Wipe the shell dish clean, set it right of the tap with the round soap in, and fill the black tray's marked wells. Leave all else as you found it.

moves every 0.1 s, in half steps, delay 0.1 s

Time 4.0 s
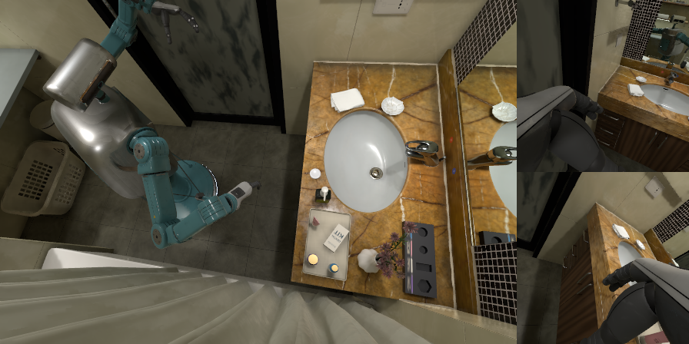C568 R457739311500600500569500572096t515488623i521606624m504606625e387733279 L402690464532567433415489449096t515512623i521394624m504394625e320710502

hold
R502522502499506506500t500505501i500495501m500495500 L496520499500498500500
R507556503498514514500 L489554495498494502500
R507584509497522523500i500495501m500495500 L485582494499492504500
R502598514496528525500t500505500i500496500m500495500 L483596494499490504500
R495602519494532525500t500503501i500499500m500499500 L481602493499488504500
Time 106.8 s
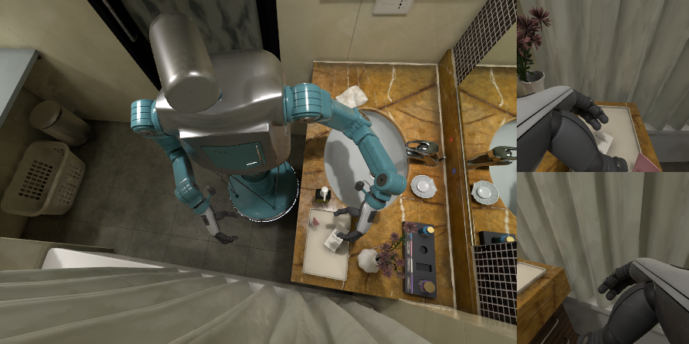C568 R445748285570571499492507401064t515507624i522586626m504586625e381743369 L539738284429571503490486598055t515488625i521418626m505419625e561725373

R500458500e502458502 L500458500e509450505
R500458500e502458502 L500458498e509450505
R500460500e503458504 L500458500e508450503
R500460500e502458502 L500458500e509450505
R500462500e503458504 L500462500e509450505
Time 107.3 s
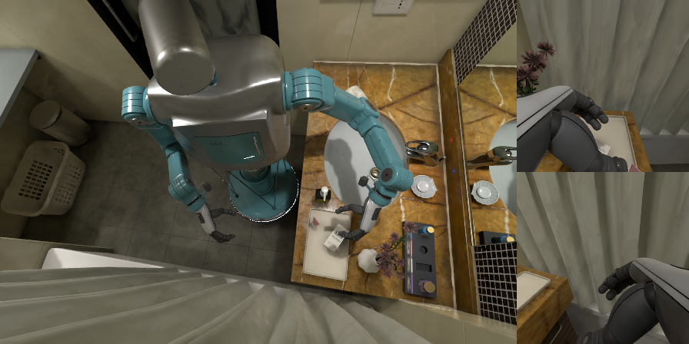C568 R445737285570571499492507401064t515507624i522586626m504586625e382731370 L539726283429571503490486598055t515488625i521418626m505419625e564711374

R500470500e501458506 L500472500e505452505
R500486500e501472506 L500486500e505468505
R500496500e501490504
hold
hold
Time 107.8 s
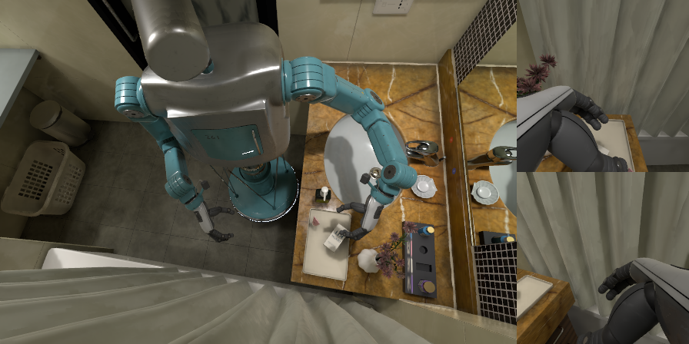C568 R445733285570571499492507401064t515507624i522586626m504586625e382726371 L539723283429571503490486598055t515488625i521418626m505419625e565705375

hold
hold
B501500503
B502500511
B503500522
B505500533
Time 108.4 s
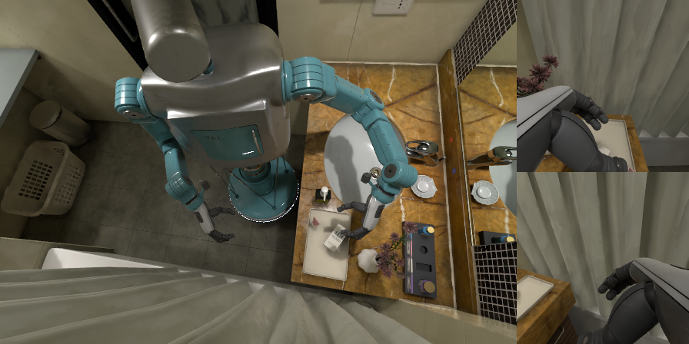C568 R447733285570571501494507400064t515507624i522586626m504586625e382726367 L541723285429571502488486598055t515488625i521418626m505419625e564705379

B507500543
B508500551
B509500558
B510500565
B511500570
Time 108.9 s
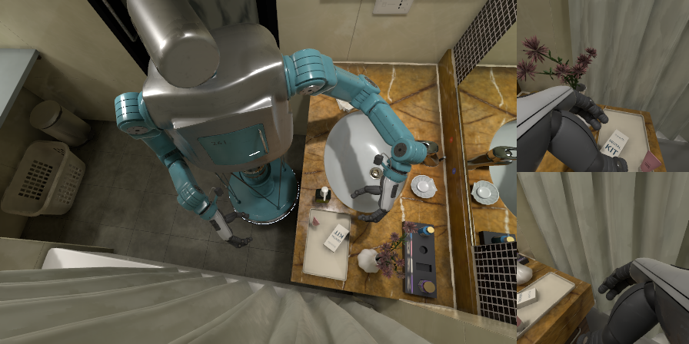C568 R464733281569571514513507401064t515507624i522586626m504586625e386726349 L557722299430571488469486594055t515488625i521418626m505419625e562705397

B512500574
B512500576
B512500578
B512501577
B512501575
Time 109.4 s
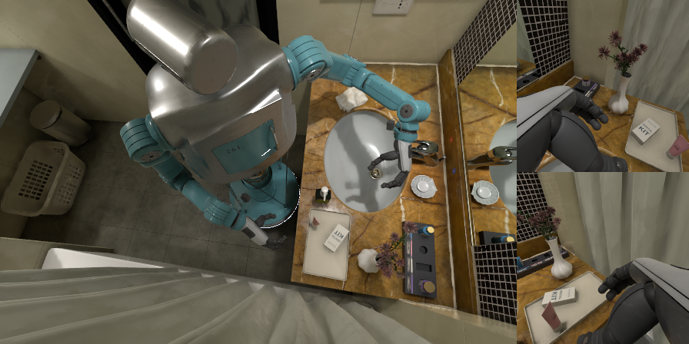C568 R492733282562571534541507409064t515507624i522586626m504586625e397726324 L575722326437571468443486581055t515488625i521418626m505419625e552705421

B511500572
B510500568
B509500561
B509500554
B507500546
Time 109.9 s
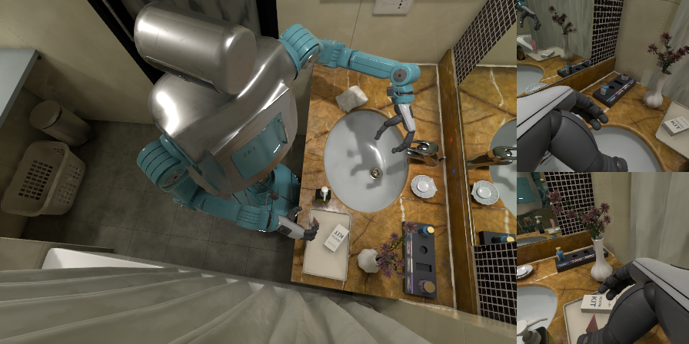C568 R515733290551571548563507423064t515507624i522586626m504586625e412726307 L584722354447571453424486564055t515488625i521418626m505419625e537705439

B506500537
B504500527
L500500500 B503500517
hold
hold
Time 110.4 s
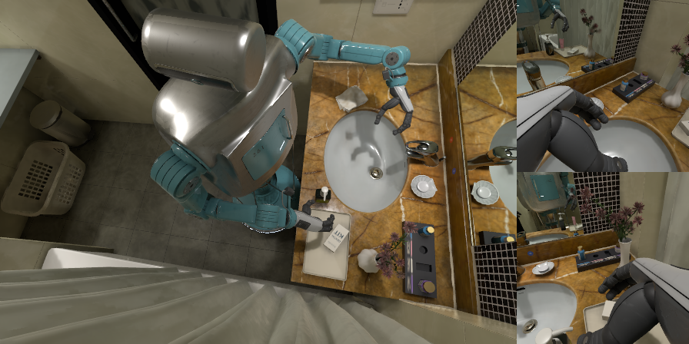C568 R525733295545571554572507430064t515507624i522586626m504586625e419726301 L586723366453571447418486555055t515488625i521418626m505419625e532705445

hold
hold
hold
R510516472494498503500t500498500i500503500m500503500e503498463
R518534441488494504500t500492500i500509500m500508500
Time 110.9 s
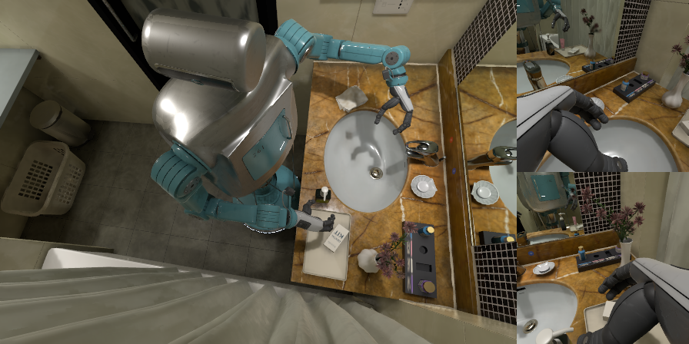C568 R525733294545571554572507430064t515507624i522586626m504586625e419726299 L586723366452571448418486555055t515488625i521418626m505419625e532705445

R518540415484492504500t500487500i500513500m500513500
R515540405480492503500
R524550414479494507500
R532562431482496513500
R530556457482496515500
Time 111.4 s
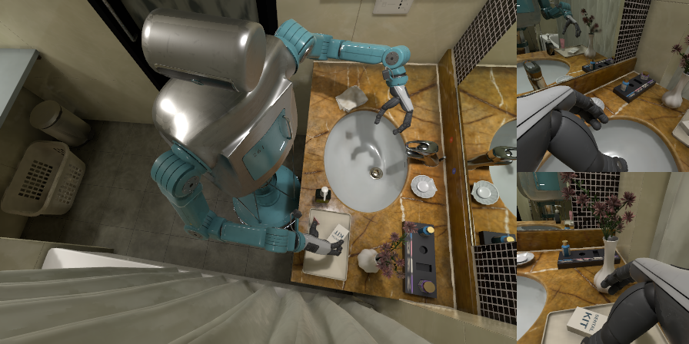C568 R530746272538581544576500435090t515494624i522599626m504599625e425723282 L586722366453571448418486555055t515488625i521418626m505419625e532705445

R521538481482496515500
R511518494487498508500
R504506499494500503500
hold
hold
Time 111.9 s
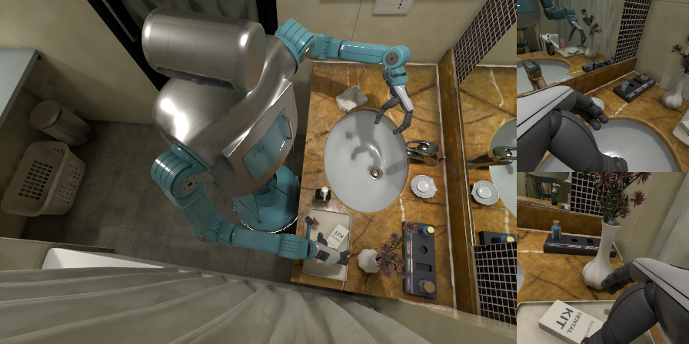C568 R534753268530588536577500436091t515494624i522599626m504599625e430723281 L586723366452571448418486555055t515488625i521418626m505419625e532705445

hold
hold
R498500500
hold
R498500498
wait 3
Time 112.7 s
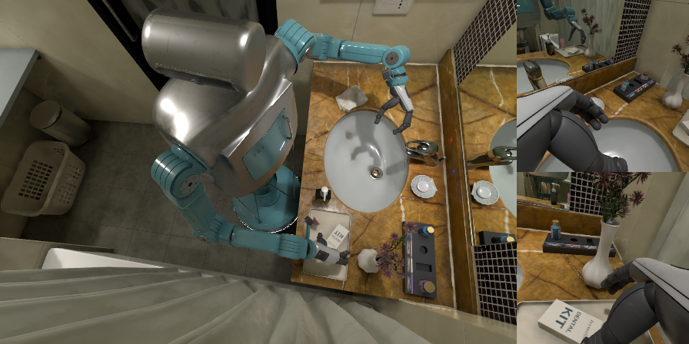C568 R533753268530588536577500436091t515494624i522599626m504599625e429723281 L586723366452571448418486555055t515488625i521418626m505419625e532705445

R505520505t500505500i499496500m501495500
R508542511
R510550513500502500500t500505500i500496500m500495500
R510546511t500504500i500497500m500495500
R508542511t500504500i500497500m500495500
R508538511t500504500i500497500m500495500
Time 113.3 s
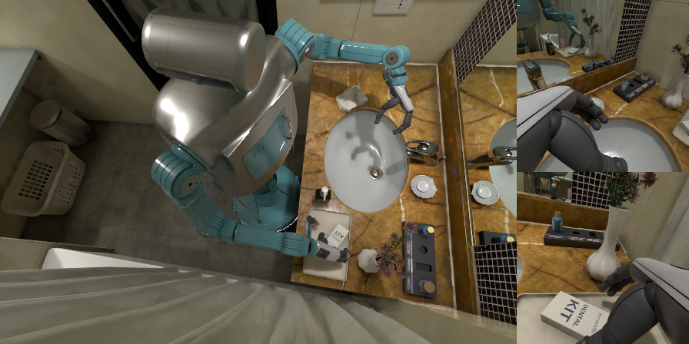C568 R535763270530588536577500436078t515500625i521594626m504592625e431724285 L586723366452571448418486555055t515488625i521418626m505419625e532705445

R505532507t500504500i500497500m500495500
R505524505t500504500i500497500m500495500
R503512504t500504500i500497500m500495500
R502504502t500504500i500496500m500495500
Rt500504500m500495500
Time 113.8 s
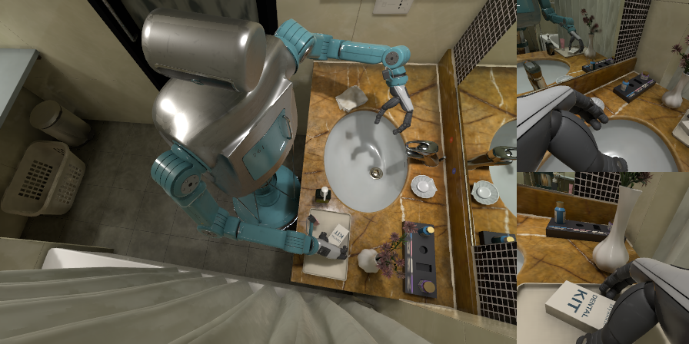C568 R537769272531588536577500436066t515506624i521589626m504585625e432724286 L586723366452571448418486555055t515488625i521418626m505419625e532705445

Rt500504500i500496500m500495500
Rt500504500i500496500m500495500
Rt500504500i500496500m500495500
Rt500504500i500496500m500495500
Rt500504500i500496500m499495500
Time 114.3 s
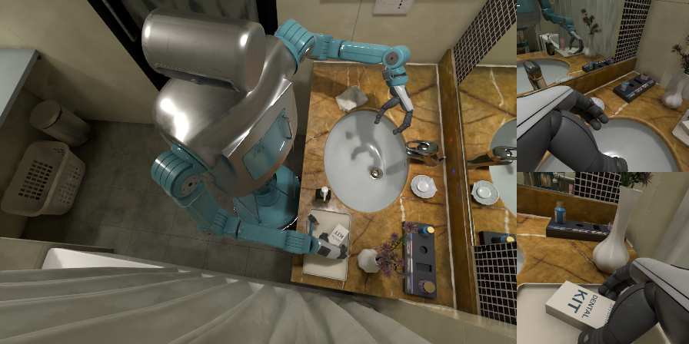C568 R537769272531588536577499436054t515512624i521583626m505579625e432724286 L586723366452571448418486555055t515488625i521418626m505419625e532705445

Rt500504500i500496500m499495500
Rt500504500i500495500m500496500
Rt500499500i500495500m500499501
Rt500499500i500494500m500501500
Ri500494500
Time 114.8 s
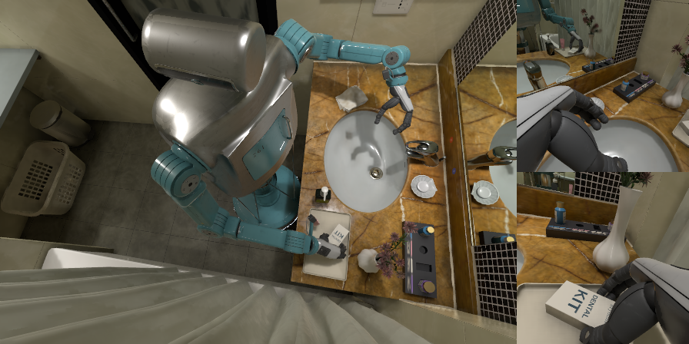C568 R537769272531588536577499436047t515514625i521576626m504576625e432724286 L586723366452571448418486555055t515488625i521418626m505419625e532705445

Ri500497500
Rt501509499i500496499m500497500
Rt501517498i500492498m500495499
Rt502522496i500488497m500492499
Ri500487497
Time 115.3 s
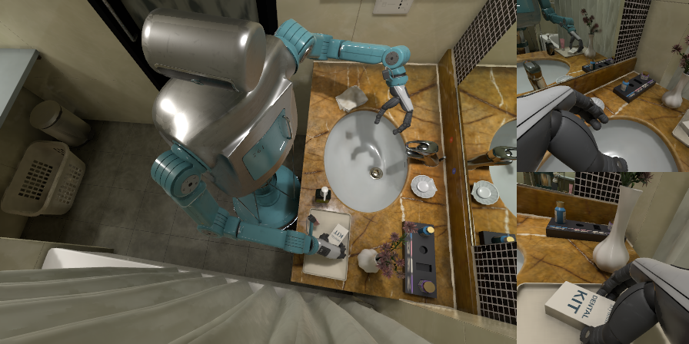C568 R537769272530588536577500436043t515517624i521574625m505575625e432724286 L586723366452571448418486555055t515488625i521418626m505419625e532705445

Rt502520496i499485497m500492499
R498500500 L499500496
R498488500 L489502469502496500500
R500472500500500502500 L478502434506490497500
R497450496498500502500 L478500406514484496500
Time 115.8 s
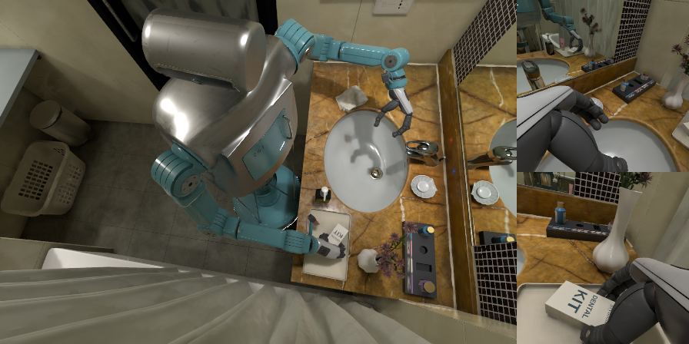C568 R536767272530589536577500436042t515517624i521573625m504574625e432724286 L584723359455572448416485552055t515488625i521418626m505419625e532706443

R490436489497502505500 L487494393520482495500e550518440
R472446472494504511500 L496490387522480497500e566520414
R449466453488504516500 L500488387524478497500e567518393
R433480443486504518500 L490490388520478495500
R429484442488506518500 L474498393513478492500
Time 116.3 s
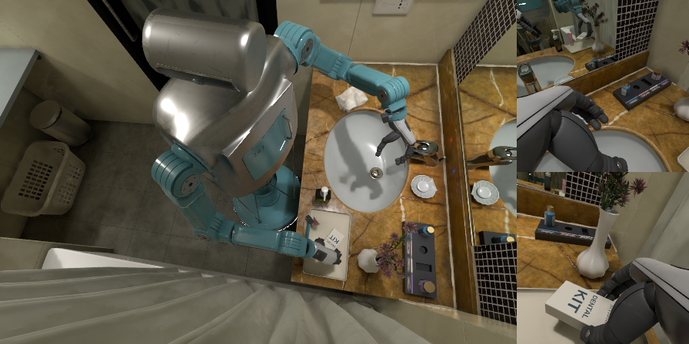C568 R526755263521594528574503433042t515517624i521573625m504574625e427723281 L582721330466583455408480533055t515488625i521418626m505419625e547710419

R440480450490504516500 L448512408501482492500
R456476462494502511500 L429524425489484494500
R475482479497502507500 L413534444481488493500
L405540455475490492500
L405540455475492494500
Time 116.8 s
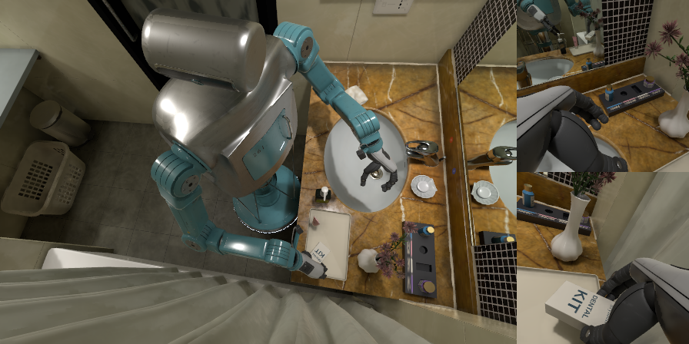C568 R516751254514596522572506431042t515517624i521573625m504574625e422720276 L563728311478580443403489521055t515488625i521418626m505419625e533721407

L410536448479492495500e409530489
Rt500520496i500486497 L427526444485492496500e428522474
L446518447492492497500e457512468
L471510468e485504478
L490504489500498498500e499500492
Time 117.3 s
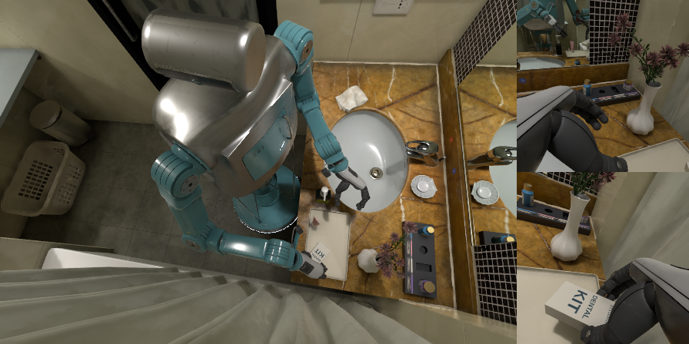C568 R516751254514596522572506431042t514517624i521573625m504574625e422720276 L546734298485573433401494516055t515488625i521418626m505419625e518725402

Le502500500
hold
hold
L502500500 B500501504
B500504512
B500507522
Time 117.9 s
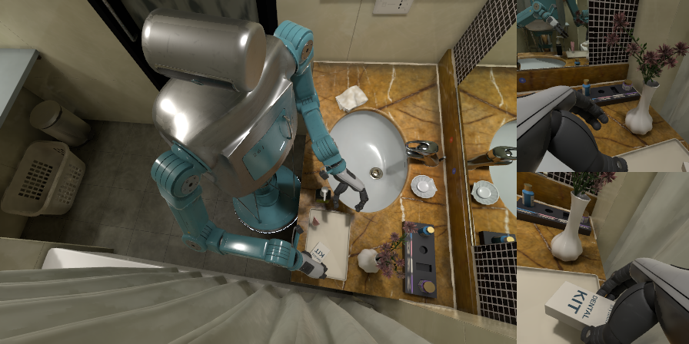C568 R517751255514596523573506432042t514517624i521573625m504574625e424720276 L547734299486573433401494515055t515488625i521418626m505419625e518725403

B500510531
B500513539
B499516547
B499518554
B499519561
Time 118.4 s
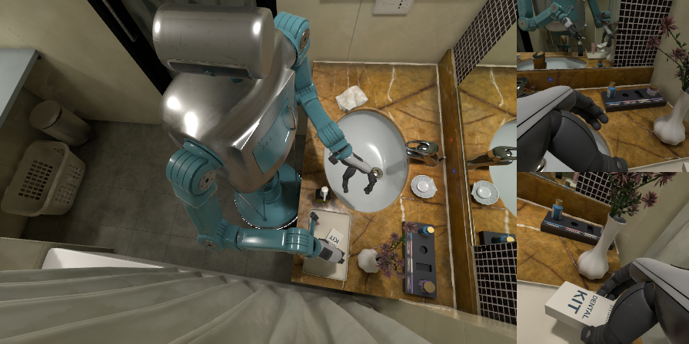C568 R535751270510596524582506443042t514517624i521573625m504574625e442720277 L559734318496573432400494500055t515488625i521418626m505419625e514725418

B499521567
B499523571
Rt502520496m500493498 B498524575
B498525578
B498526579
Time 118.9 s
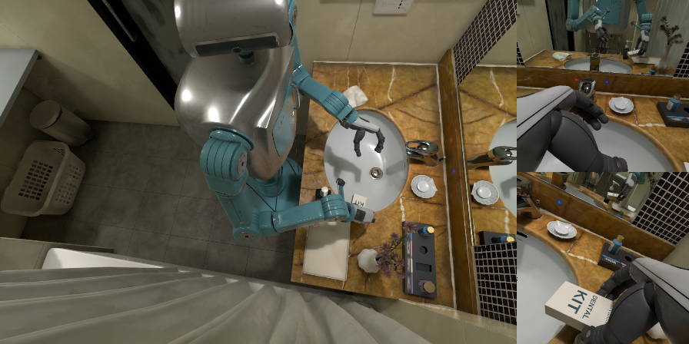C568 R563751305503597526594506467042t515517624i521573625m504574625e472720287 L572734357514573433404494474055t515488625i521418626m505419625e502725442

B498526579
B498525578
B499524576
B499523574
B499522570
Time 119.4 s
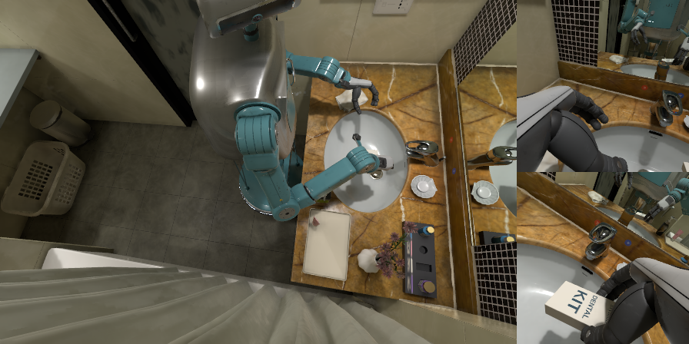C568 R581751350495597526600506497042t515516624i521573625m504574625e500720305 L575734403533573440416494446055t515488625i521418626m505419625e483725463

B499521565
B499519558
B499517552
B499514544
B500512536
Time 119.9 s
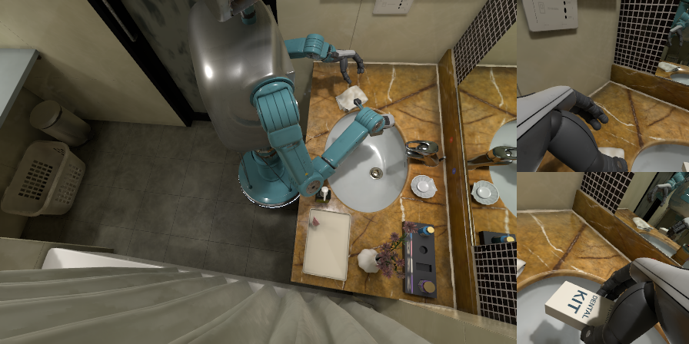C568 R586751387490597524598506520042t515516624i521573625m504574625e515720324 L567734437546573450431494428055t515488625i521418626m505419625e465725474

B500509528
B500506519
B500503509
hold
hold
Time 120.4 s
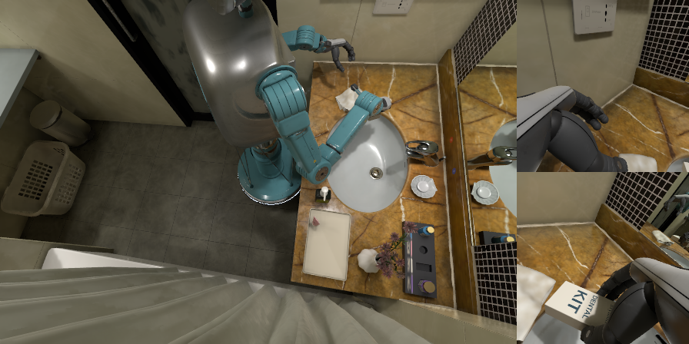C568 R585751400488597523596506527042t515516624i521573625m504574625e519720330 L563734448550573453436494423055t515488625i521418626m505419625e460725476

R507498479490502497500
R512496454477502495500
R512490430469504496500
R510486414465506497500
R506482404465506499500
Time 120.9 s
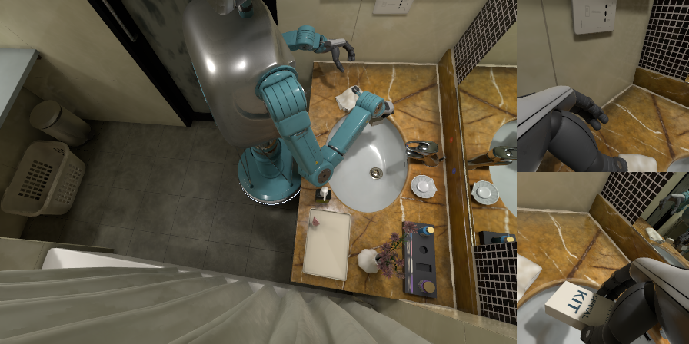C568 R587750388491599507597508523042t515516624i521573625m504574625e522718324 L563734448550573453436494423055t515488625i521418626m505419625e460725476

R504480400465506499500
R500476401468504501500
R498474401470504500500
R496472404472504500500
R496468404472502500500
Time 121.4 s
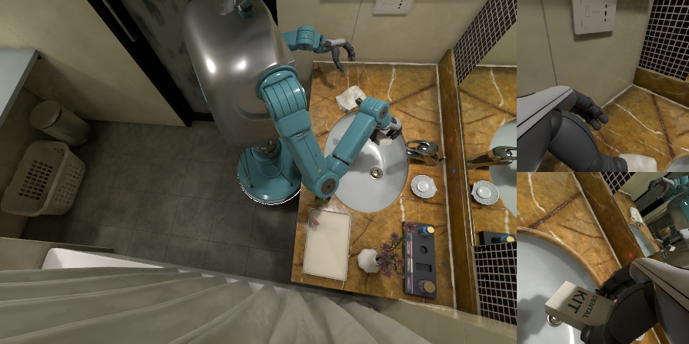C568 R588744360491597478598512516042t515516624i521573625m504574625e523710311 L563734448550573453436494423055t515488625i521418626m505419625e460725476

R494468402472502502500
R496470402474502502500
R500474401476504501500
R504478400476504499500
R510484400474504500500e489448451
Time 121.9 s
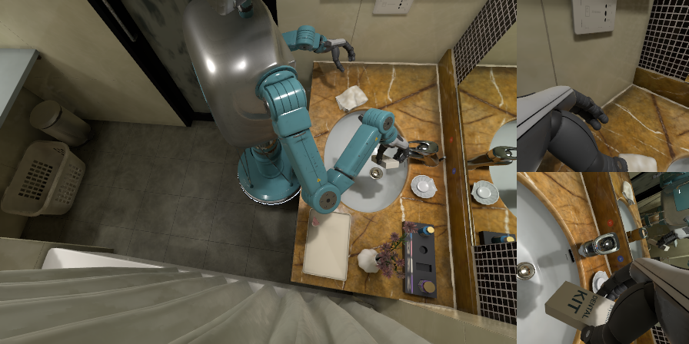C568 R587736333490590457598516510042t515516624i521573625m504574625e520699296 L563734448550573453436494423055t515488625i521418626m505419625e460725476

R514490399473504498500
R518496398475506497500
R522500400477506497500
R528504401477506495500
R530510401477506493500
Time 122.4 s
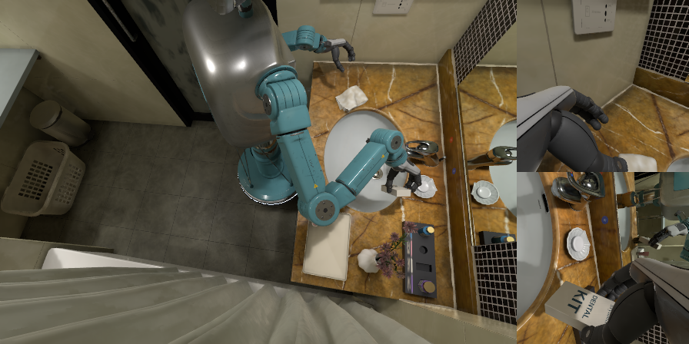C568 R591734306489578438599516502042t515516624i521573625m504574625e517688288 L563734448550573453436494423055t515488625i521418626m505419625e460725476

R534516402477506493500t503520496
R539518404477508493500
R541522407479508493500e517498504
R541524409479506493500e519502507
R543526409479506493500e522512515
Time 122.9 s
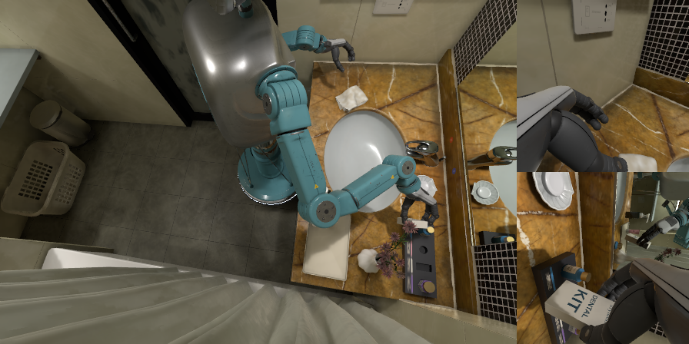C568 R601738279488565425599510493042t516516624i521573625m504574625e519687288 L563734448550573453436494423055t515488625i521418626m505419625e460725476

R543530409479506493500
R541534409479506493500
R540538413481506493500
R535540432485504492500t500520496
R526538454489502494500
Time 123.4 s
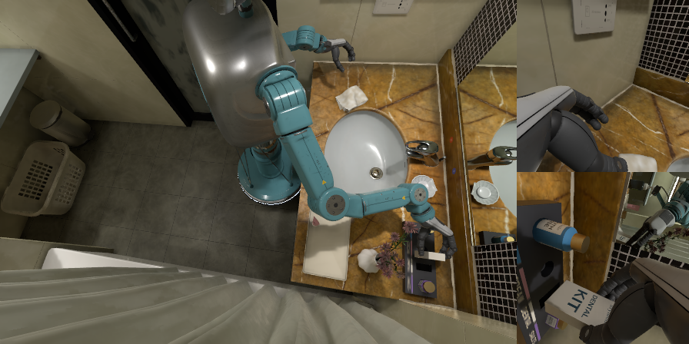C568 R611746254486550415599502485042t516516624i521573625m504573625e528694296 L563734448550573453436494423055t515488625i521418626m505419625e460725476

R513524478493500497500
R505510495
hold
hold
hold
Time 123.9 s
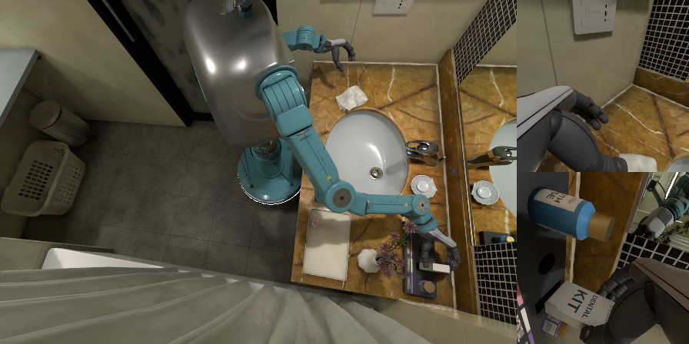C568 R614750250486547413599500484042t516516624i521573625m504574625e530696299 L563734448550573453436494423055t515488625i521418626m505419625e460725476

hold
R500500502
R503500504
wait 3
R498500498
R493502497498500500500
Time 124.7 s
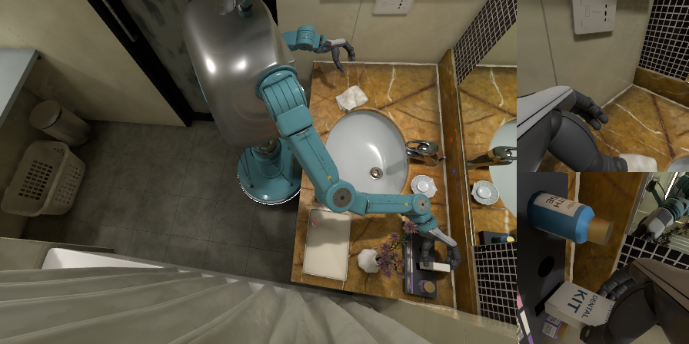C568 R614750251486547413599500484042t516516624i521573625m504574625e530696299 L563734448550573453436494423055t515488625i521418626m505419625e460725476

R491502495498502502500
R491504495498502502500
R495506497
R498510500
R500508502
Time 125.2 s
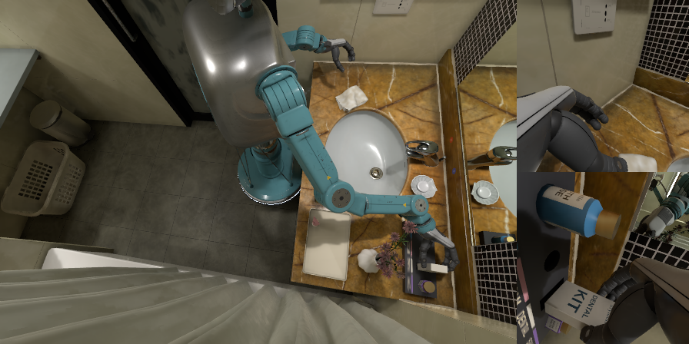C568 R612751250485546412599501483042t516516624i521573625m504574625e530696300 L563734448550573453436494423055t515488625i521418626m505419625e460725476

R500506500
R500506500
R500508500t499520496
R500508500
R500510500
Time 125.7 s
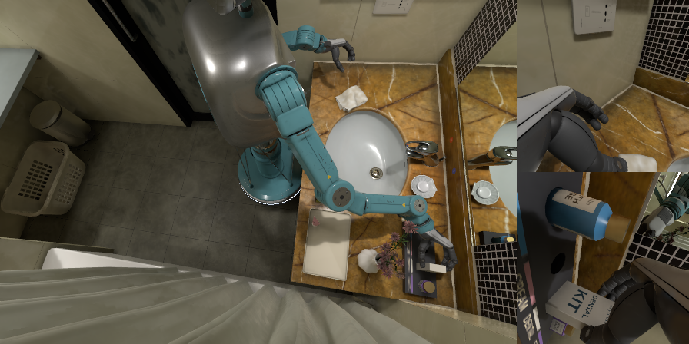C568 R612753250485546412599501483042t515516624i521573625m504574625e531697301 L563734448550573453436494423055t515488625i521418626m505419625e460725476

R500510500
R500510500
R500510500
R500510500
R498510500
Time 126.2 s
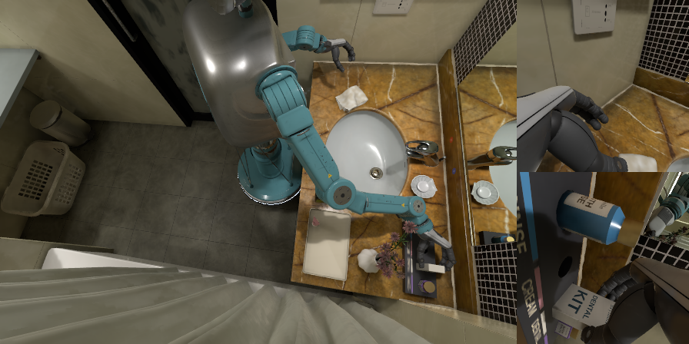C568 R612756250485546412599501483042t514517624i521573625m504574625e532698303 L563734448550573453436494423055t515488625i521418626m505419625e460725476

R498510500
Rt502520496
hold
hold
R500504498t502513498i500491498m500495498
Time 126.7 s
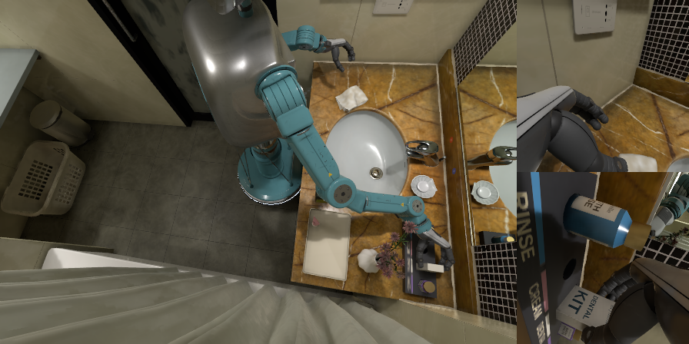C568 R612757250485546412599500484042t514516624i521573625m504574625e532699303 L563734448550573453436494423055t515488625i521418626m505419625e460725476

R500502498t500503500i500498500m500499500
Rt500499500i500501500m500501500
Ri500502500m500502500
Rt500499500i500502500m500503500
R500498502t500499500i500503500m500503500
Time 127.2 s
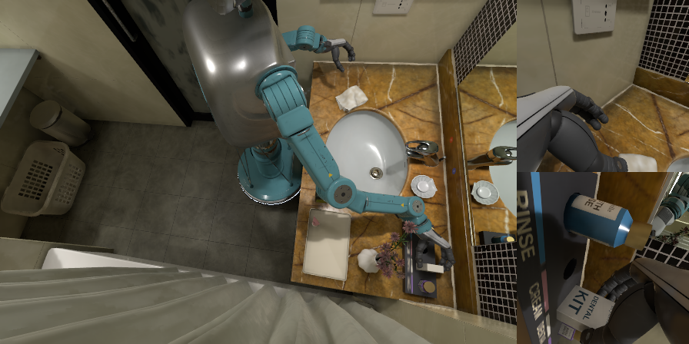C568 R612757250485546412599501483047t514514624i521575625m504576625e532699303 L563734448550573453436494423055t515488625i521418626m505419625e460725476

R503486508t500494500i500509500m500507500
R507470517502502500500t501489500i500513500m500512500
R507452533506504501500i500511500m500511500
R507438549510504503500t501496500
R501432563519504507500
